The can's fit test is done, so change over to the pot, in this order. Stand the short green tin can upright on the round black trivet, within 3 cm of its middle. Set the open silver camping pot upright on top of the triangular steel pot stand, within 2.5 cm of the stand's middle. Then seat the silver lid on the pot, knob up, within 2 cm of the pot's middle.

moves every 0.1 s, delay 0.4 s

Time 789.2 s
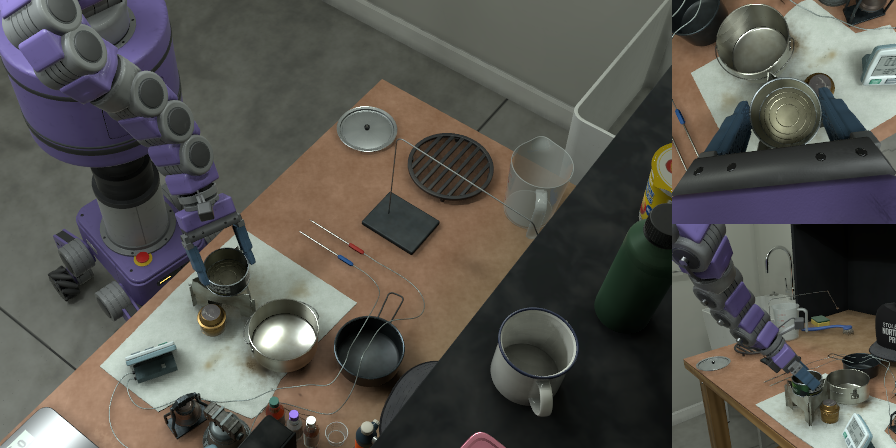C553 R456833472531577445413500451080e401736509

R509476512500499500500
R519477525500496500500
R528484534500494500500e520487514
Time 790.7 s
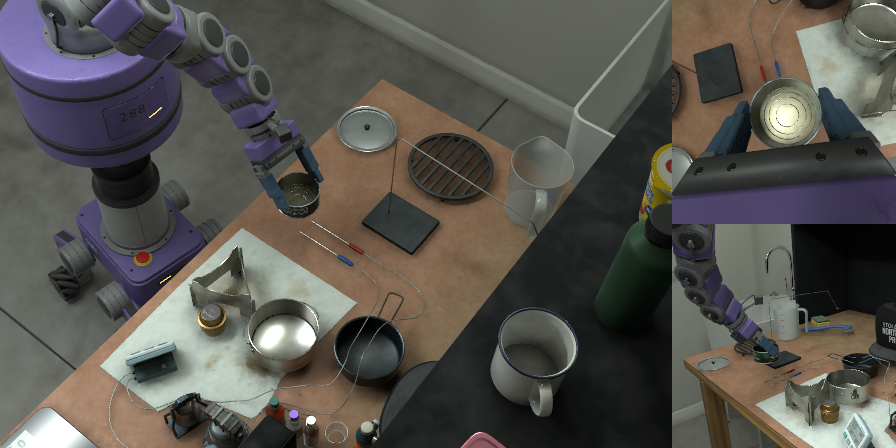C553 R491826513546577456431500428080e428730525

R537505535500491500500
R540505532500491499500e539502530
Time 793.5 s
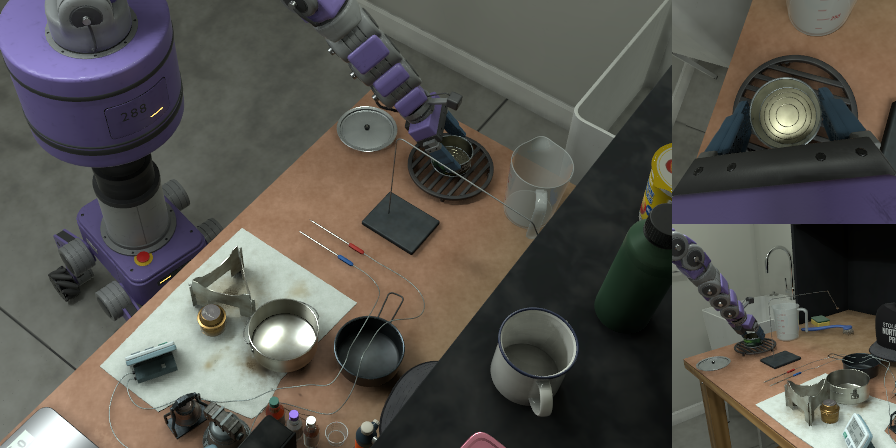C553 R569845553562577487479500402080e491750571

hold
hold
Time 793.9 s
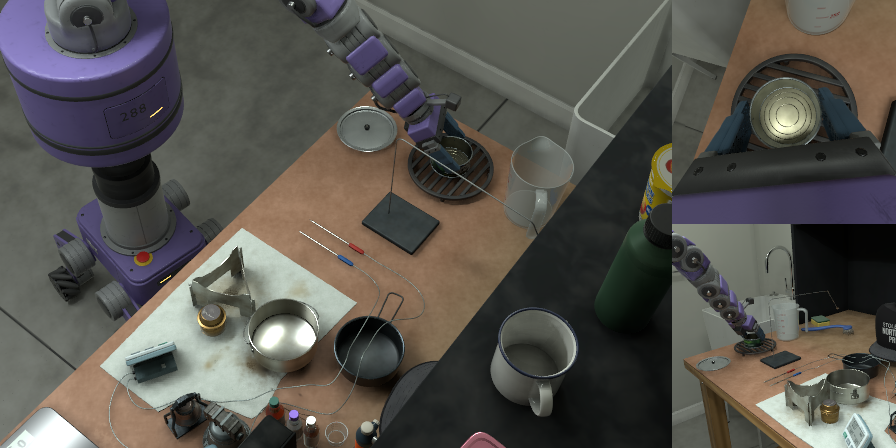C553 R568845553562577486479500402080e490751571

R499499500500500500514
hold
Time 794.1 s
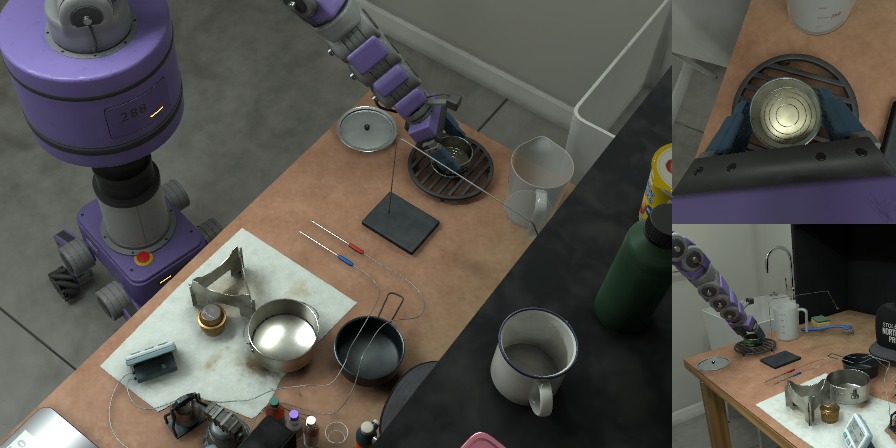C553 R568846553562577486479500402080e491751571

hold
hold
R498498500
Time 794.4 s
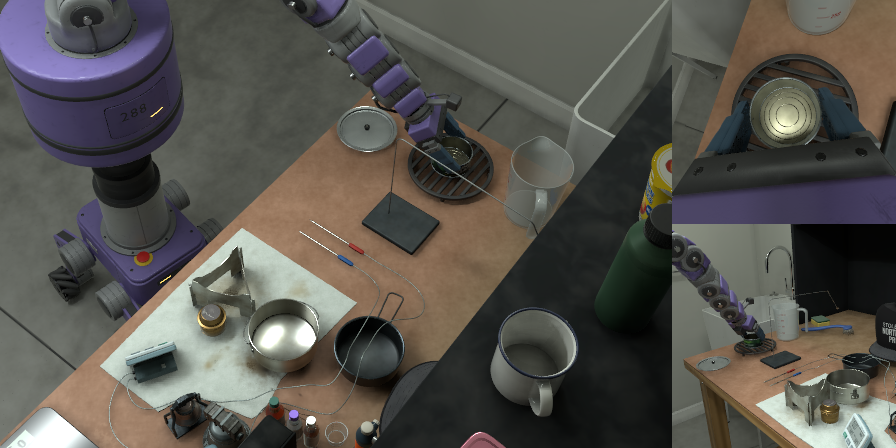C553 R568846553562577486479500402080e491751571

hold
hold
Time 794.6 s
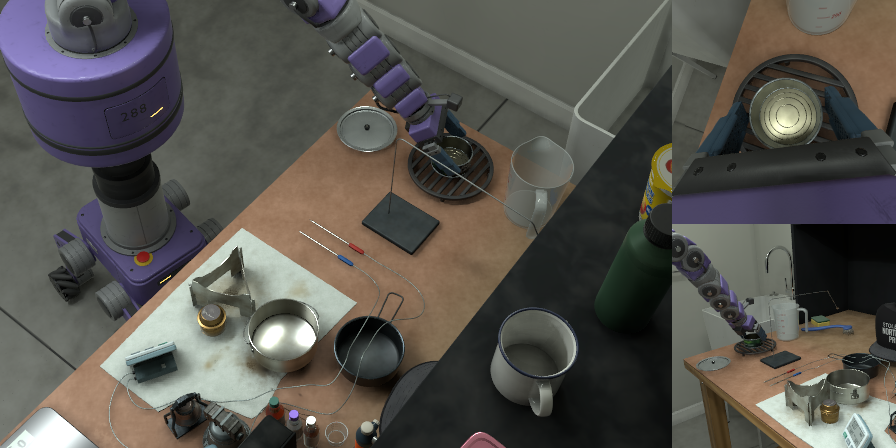C553 R569846553562577486479500402094e491751571

hold
R498498500
R496498499
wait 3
R499488500
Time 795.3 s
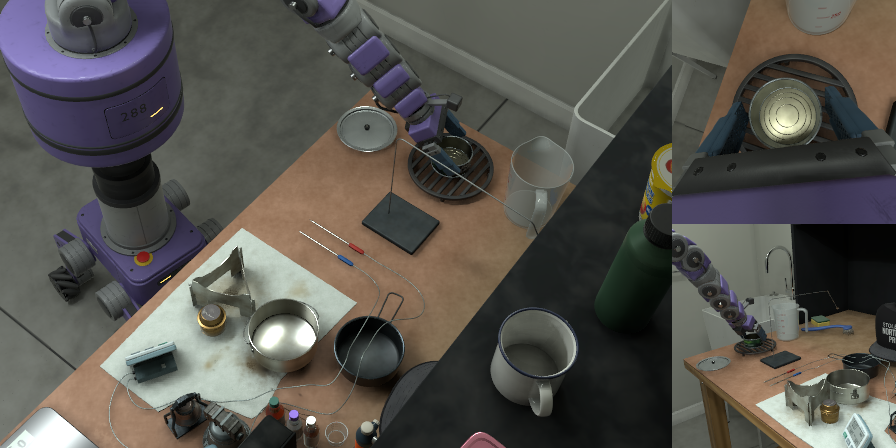C553 R569846553562577486479500402094e491751571

R495477500
R479473498500501500500
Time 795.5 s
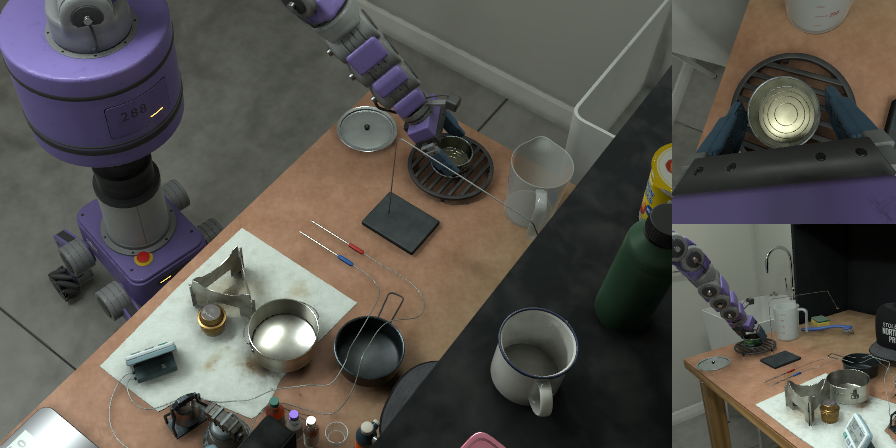C553 R568846553562577486479500402094e490751571

R463474497500502500500
R453481497
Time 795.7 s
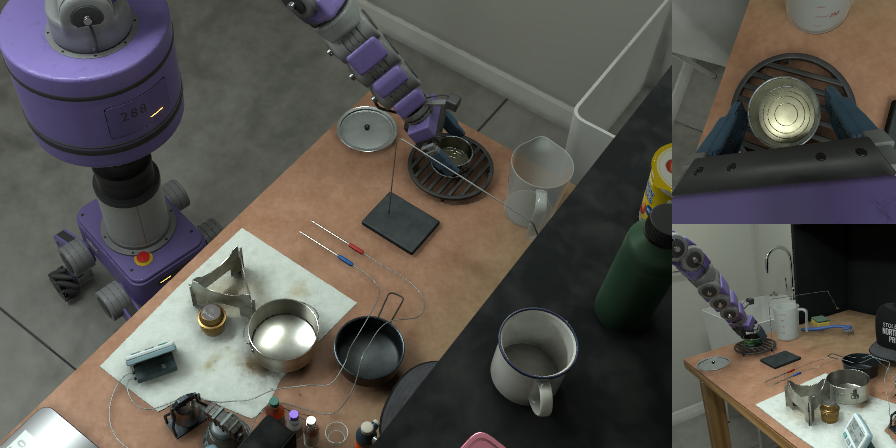C553 R568846553562577486479500402094e490751571

R448489497501502501500
R446494497501502502500
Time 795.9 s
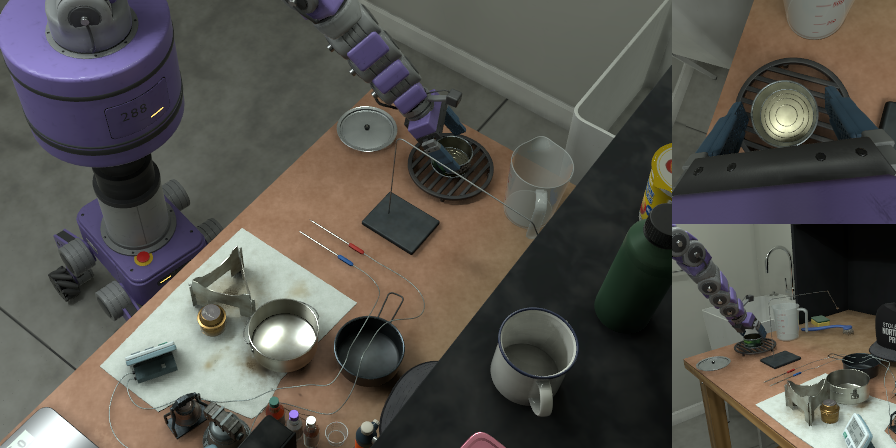C553 R568841553562577486479500402094e490745569

R446496496500502502500
R447498494500502501500
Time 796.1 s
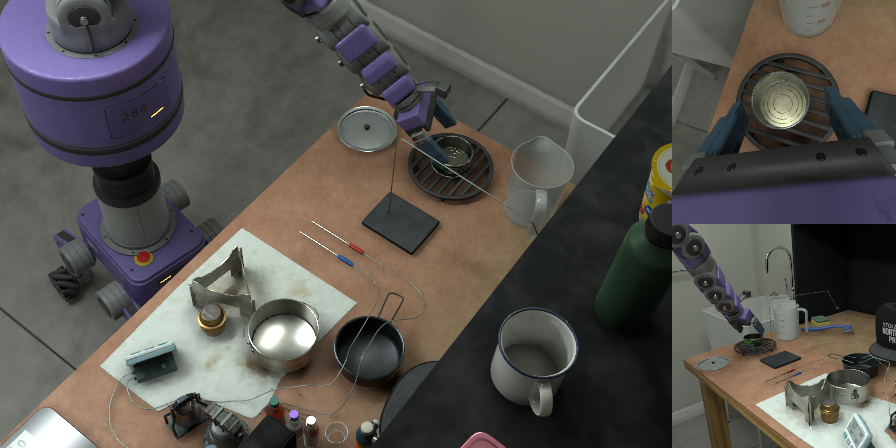C553 R560836553562577485477499403094e483739564

R447499492501502501500
R448499486501503501500
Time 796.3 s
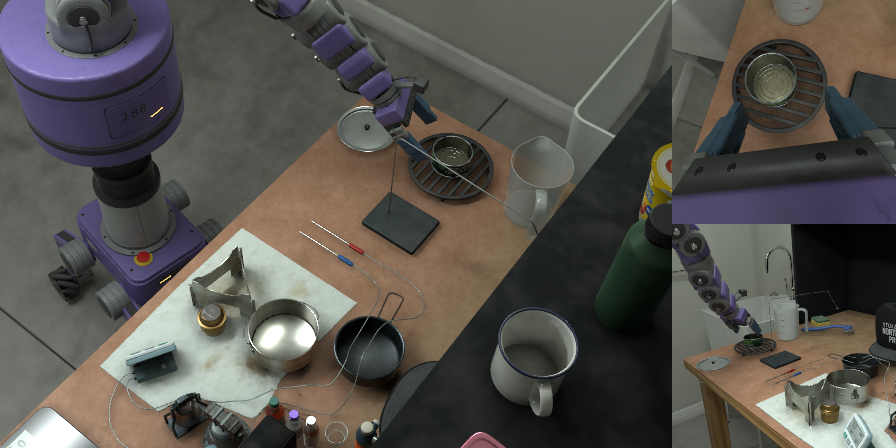C553 R549833552562577484476500403094e473736557

R450498480
R453498474501502501500
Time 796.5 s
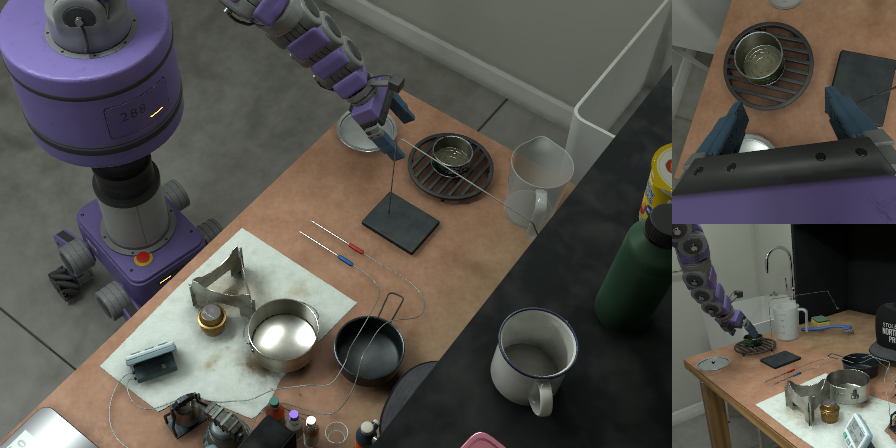C553 R537832551562577483474499403094e463735549

R457498467500502501500
R463498461500502501500
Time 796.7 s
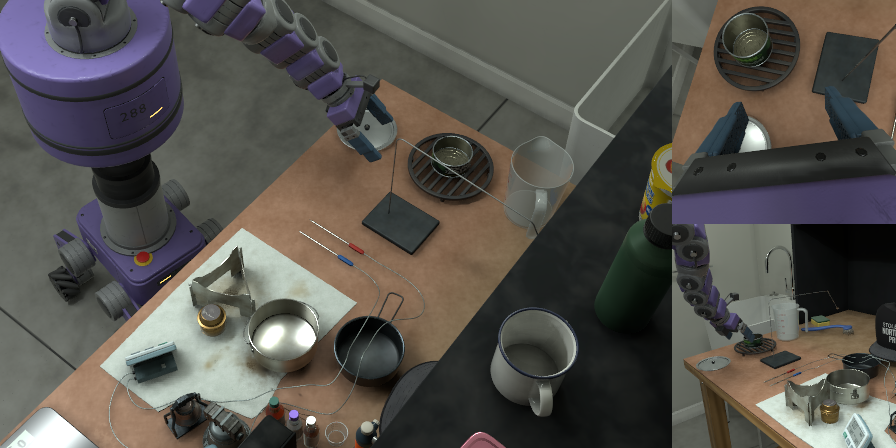C553 R525832550561577482473500404094e452738541

R469498456501502501500
R474498453501503501500e489477482
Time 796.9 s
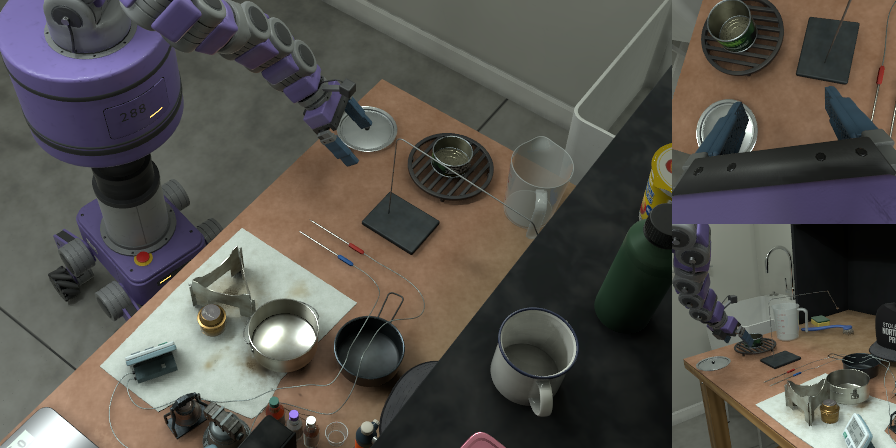C553 R515831546561577481471500404094e441740534

R478497450500503500500e493478483
R483497449500502500500
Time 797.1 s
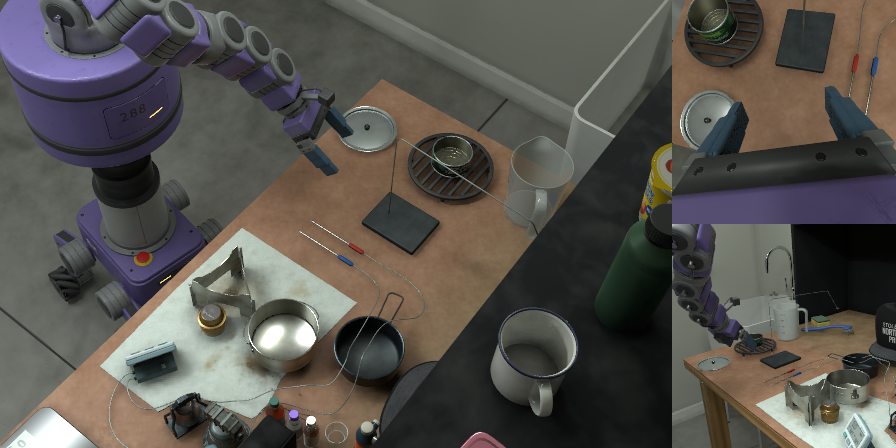C553 R505831539561577480469499405094e431741527

R485497450500502500500
R486496448499503499500
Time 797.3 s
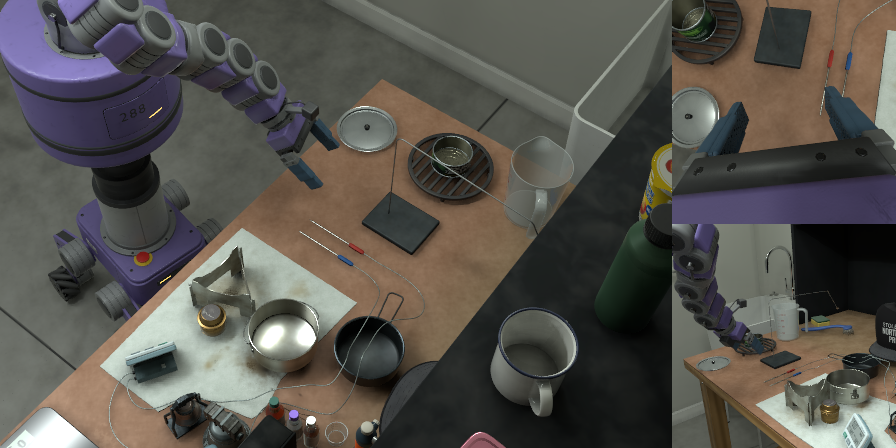C553 R499831529560577479468500405094e423740522

R486496448499503499500
R486496448499503499500
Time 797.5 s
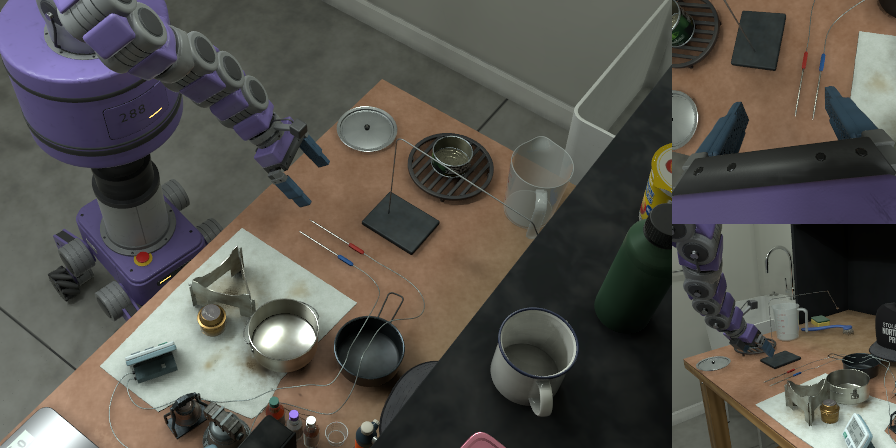C553 R494830518560577478466499406094e421735518

R487496450499503499500
R487496449499503498500
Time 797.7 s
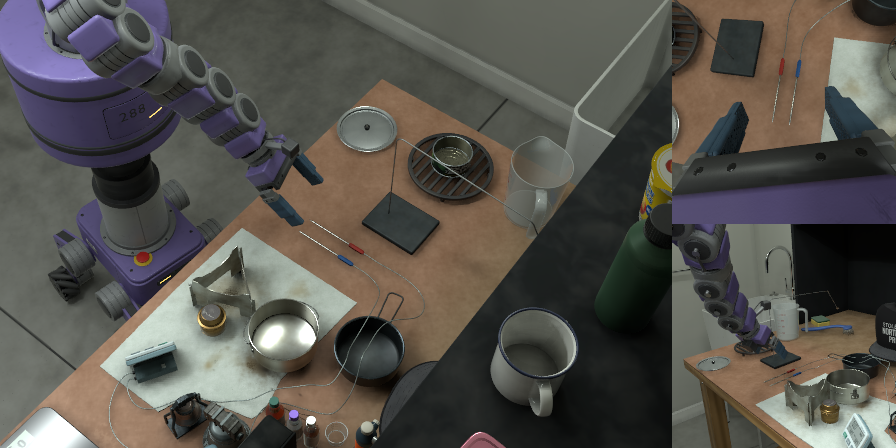C553 R491830507559577477464500407094e417734514

R487497449499503498500
R487498450499503499500
